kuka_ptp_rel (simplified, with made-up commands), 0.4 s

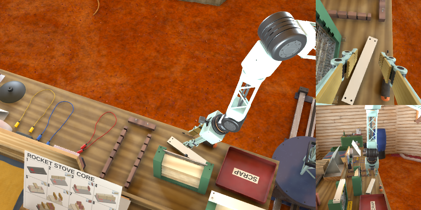R joints -38 59 116 47 -27 -5, 718 405 141, 50 -2 -87, -7 -100 -2, 59. Torso joints 334. Base. Camera 539 1312 1822, 20 -51 -84, -93 -36 0

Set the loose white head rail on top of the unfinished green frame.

PTP_REL {A1 -1.94, A2 6.07, A3 -5.96, A4 10.84, A5 -0.33, A6 -1.50}
